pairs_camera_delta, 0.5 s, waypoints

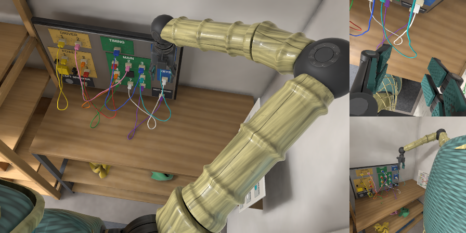R -47 -164 1010, -7 46 89, 99 14 0, 60. Camera 1954, 8 -52 -85

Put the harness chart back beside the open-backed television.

position x=+93 y=+145 z=+30 rotation rx=-20.6 ry=-8.4 rz=-4.9
